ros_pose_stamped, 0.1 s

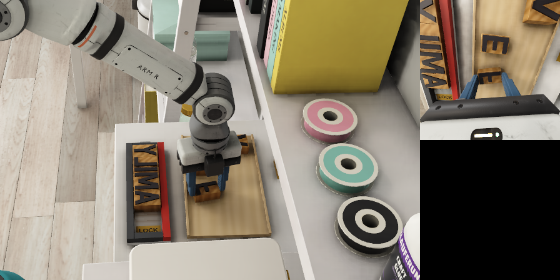R 698 66 37, 2 0 -100, 96 28 2, 50. Camera 654 -685 893, 4 72 -70, 100 0 6
pose: {position: {x: 0.6980, y: 0.0659, z: 0.0372}, orientation: {x: 0.602, y: 0.799, z: 0.006, w: 0.005}}
gripper: {position: 0.0496}

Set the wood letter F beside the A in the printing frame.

pose: {position: {x: 0.6977, y: 0.0657, z: 0.0479}, orientation: {x: 0.605, y: 0.796, z: 0.006, w: 0.005}}
gripper: {position: 0.0396}
